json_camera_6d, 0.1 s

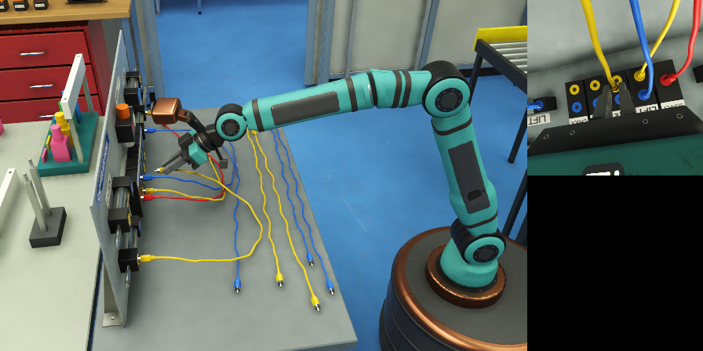R -265 -22 1392, -81 53 25, 16 60 -78, 14. Camera 1803, 0 -79 -61
{"arm": {"position": [-0.265, -0.022, 1.392], "rotation": [0.565, 0.595, 0.572, 0.157, 0.603, -0.782], "gripper": 0.014}}

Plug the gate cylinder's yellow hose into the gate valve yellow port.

{"arm": {"position": [-0.283, -0.006, 1.400], "rotation": [0.566, 0.594, 0.572, 0.157, 0.603, -0.782], "gripper": 0.000}}
